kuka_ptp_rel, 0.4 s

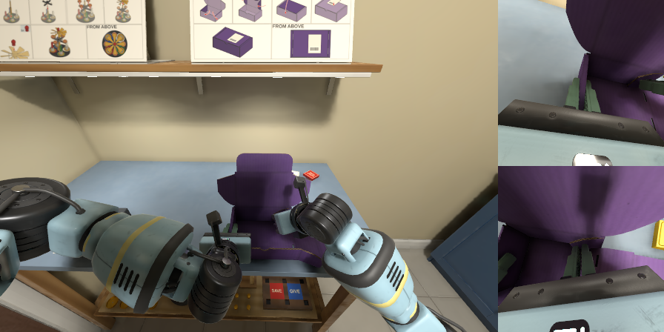R joints 67 18 -35 118 22 -95 27, 566 -100 46, 60 22 -77, 34 -94 0, 5. L joints 121 20 -113 123 17 -92 114, 531 49 47, 87 -3 -50, -3 -100 1, 9. Torso joints 306. Base. Camera 233 0 466, 83 0 -56, 0 -100 0

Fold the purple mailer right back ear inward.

R: PTP_REL {A1 0.60, A2 -0.67, A3 -0.30, A4 -1.19, A5 -0.63, A6 0.15, A7 0.29}
R: GRIP(7.4)
L: PTP_REL {A1 0.00, A2 0.05, A3 -0.01, A4 0.00, A5 -0.02, A6 0.05, A7 0.00}
L: GRIP(4.0)
